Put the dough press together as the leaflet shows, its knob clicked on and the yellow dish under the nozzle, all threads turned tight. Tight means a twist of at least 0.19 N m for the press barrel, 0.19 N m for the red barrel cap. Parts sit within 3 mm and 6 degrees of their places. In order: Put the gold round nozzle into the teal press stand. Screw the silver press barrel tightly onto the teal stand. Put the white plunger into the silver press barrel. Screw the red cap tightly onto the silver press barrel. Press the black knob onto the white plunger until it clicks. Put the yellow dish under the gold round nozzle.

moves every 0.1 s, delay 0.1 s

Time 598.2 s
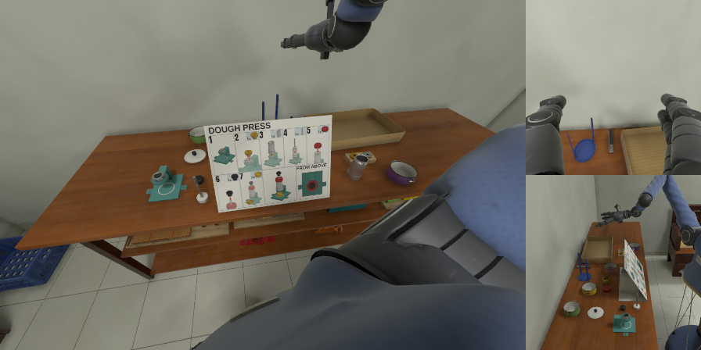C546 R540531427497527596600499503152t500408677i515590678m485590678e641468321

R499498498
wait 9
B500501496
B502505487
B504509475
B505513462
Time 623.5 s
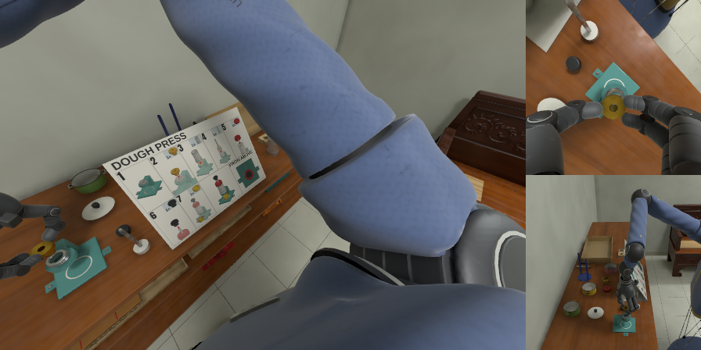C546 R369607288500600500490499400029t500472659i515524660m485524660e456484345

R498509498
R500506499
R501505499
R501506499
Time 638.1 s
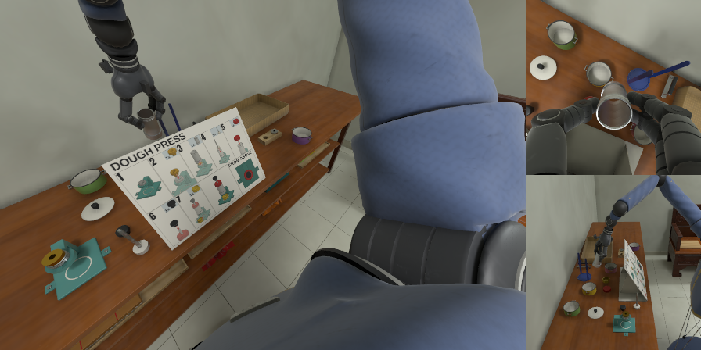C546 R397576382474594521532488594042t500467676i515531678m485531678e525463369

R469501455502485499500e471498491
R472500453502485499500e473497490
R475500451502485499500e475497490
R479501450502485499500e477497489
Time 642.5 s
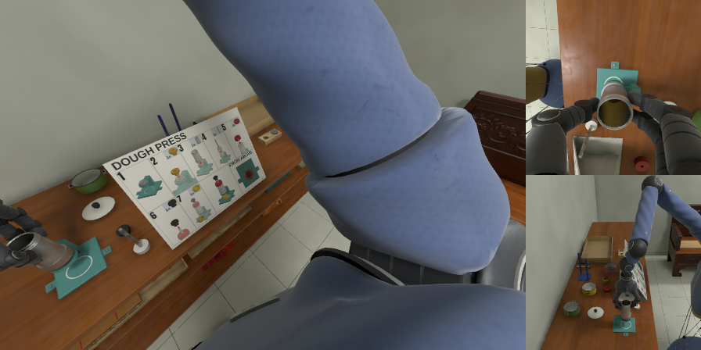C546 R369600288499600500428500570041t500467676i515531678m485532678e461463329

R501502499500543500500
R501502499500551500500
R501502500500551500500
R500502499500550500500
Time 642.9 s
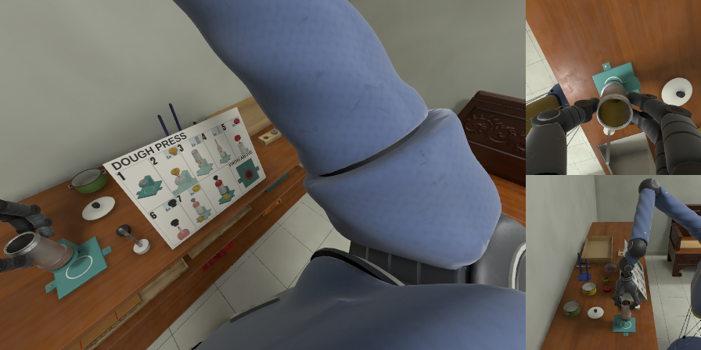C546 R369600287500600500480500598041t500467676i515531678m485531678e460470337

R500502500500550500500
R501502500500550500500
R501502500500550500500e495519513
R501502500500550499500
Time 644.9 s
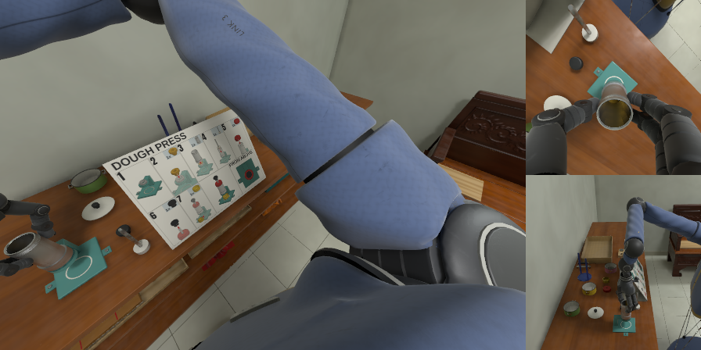C546 R369600288499600500470500404042t500467676i515531678m485532678e455495352

R502501499500546500500e500499500
R502501499500545500500e501495498
R502501499500544500500
R502501499499544500500e499509504
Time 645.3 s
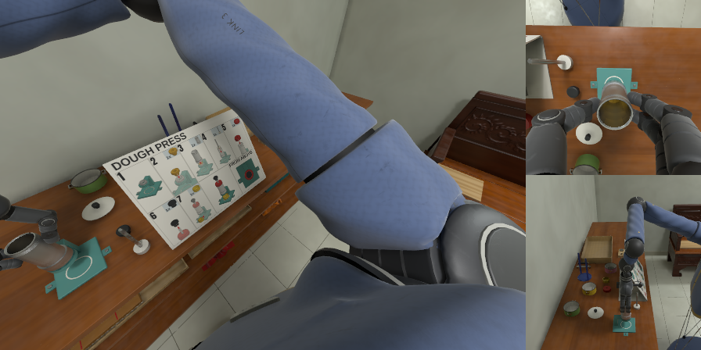C546 R369600288499600501421500438041t500468676i515531678m485532678e454494352

R501501499499544500500e501496499
R501501499500545500500e500498499
R501501498500545500500
R501501499500530500500
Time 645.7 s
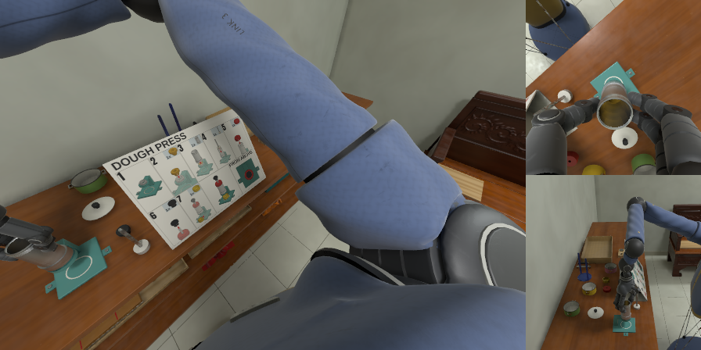C546 R369600288500600500400500509041t500468676i515531678m485532678e454496353

R501501499500511500500
hold
hold
Rt500508498i500493499m500493499e501495498
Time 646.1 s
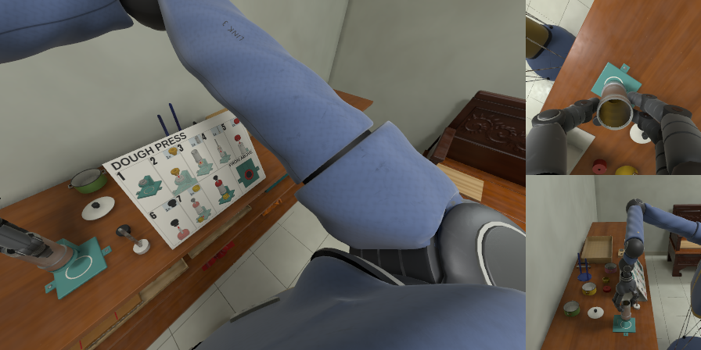C546 R369600288500600500404500526041t500468676i515531678m485532678e454497353

Rt500501500i500499500m500499500e502490496
R501501499500499500500t500499500i500501500m500501500e502489495
R501502499500495499500t500497500i500503500m500503500e502490495
R501501500500479499500t500496500i500504500m500504500
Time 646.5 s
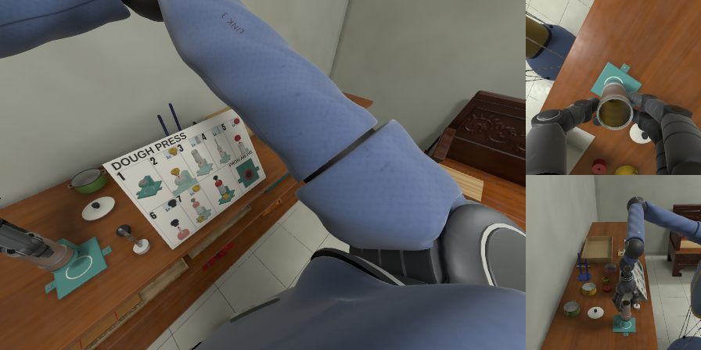C546 R369600288500600500403500525045t500466676i515533678m485533678e455492350

R501500500500461500500e504486494
R501499500500452500500
R500498499500451500500
R500499499500451500500t500499500e504484491
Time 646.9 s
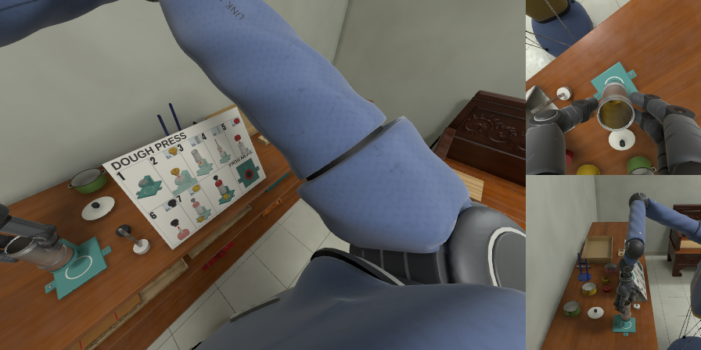C546 R369601288500600500406500467051t500463676i515536678m485537678e456485347

R500499500500451500500
R500499500500453500500
R500499500500456501500
R500499499500458501500e502492496
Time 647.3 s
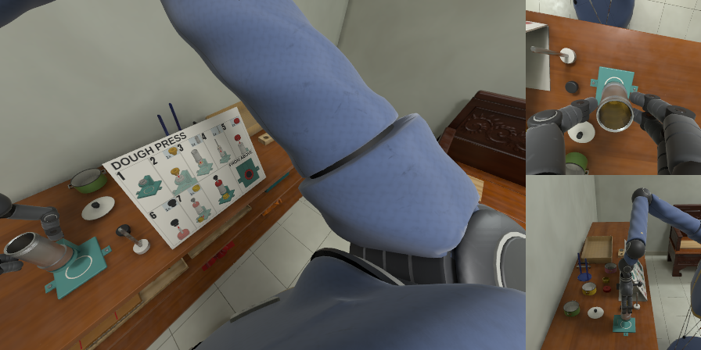C546 R369601288500600500452500413052t500462676i515536678m485537678e458479343

R500498499501456500500
R500499499501453500500
R499500499500452500500e503485487
R499499499500451500500
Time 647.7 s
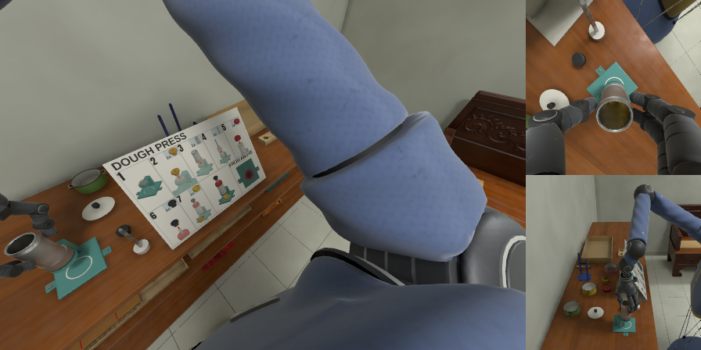C546 R369601288500600500518500402052t500462676i515536678m485537678e459473338

R500499499500450500500
R500499499500450500500e503483484
R500498498500449500500
R500498498500449500500
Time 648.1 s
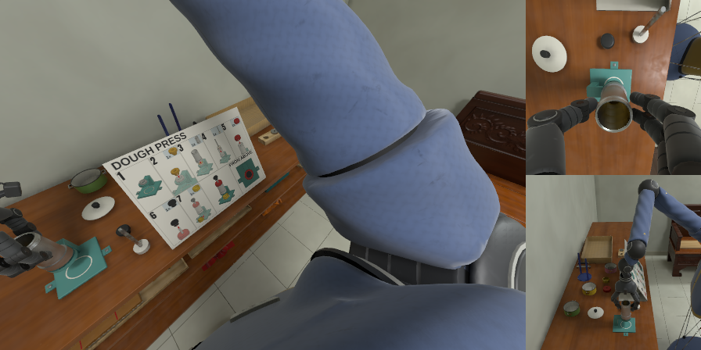C546 R369601288500600500581500442052t500462676i515536678m485537678e460465330

R500499499500449501500e502484481
R500499499500449501500
R501499498500450500500
R501499498500453500500
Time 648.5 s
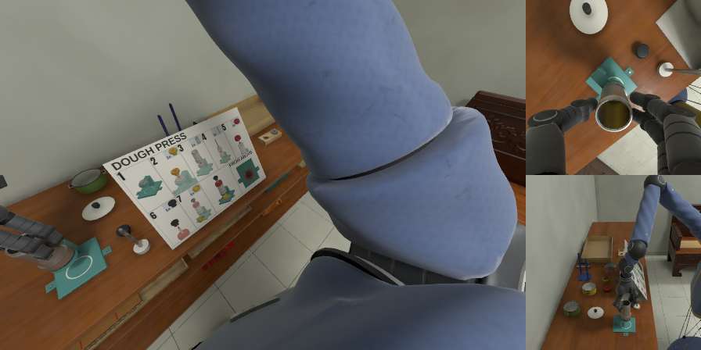C546 R368601288500600500599500516052t500462676i515536678m485537678e461457321

R501499499500457500500
R501499499500459500500t500504500i500495500m500495500e501495492
R501499499500459501500e500503503
R501499499500461501500t500504500i500495500m500495500
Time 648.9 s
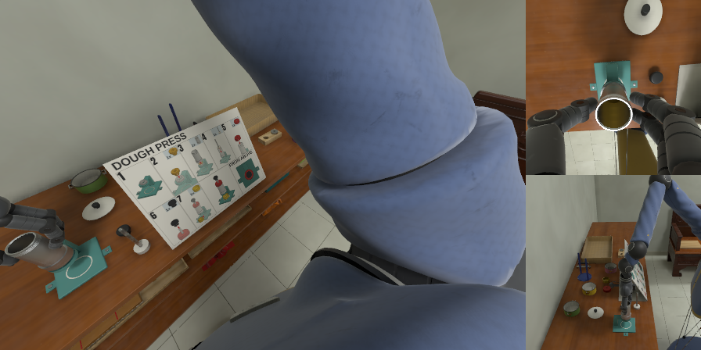C546 R368601288500600500568500573049t500464676i515535678m485535678e462455317

R501499499500474500500t500504500i500495500m500495500
R500499499500490500500t500499500i500499500m500495500
R500499499500498500500t500501500m500499500
R500499499500502500500t500506499i500495499m500496499
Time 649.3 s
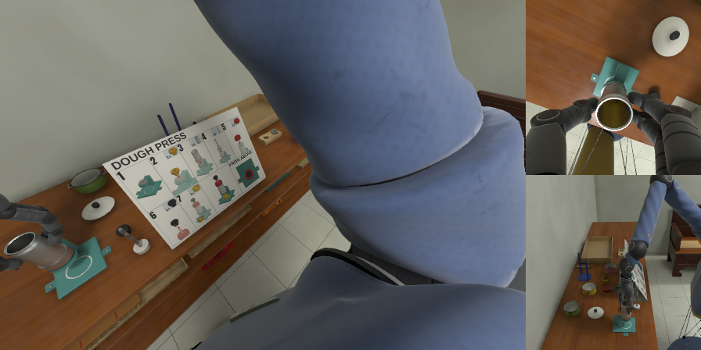C546 R369601288500600500542500591044t500465677i515533679m485531678e462453315

R500499499500519500500t500513497i500490498m500492498
R500499499500539500500t500517495i500487496m500488496
R500499500500550500500i500487496m500487496
R500499500500552500500t500516495i500486496m500487496
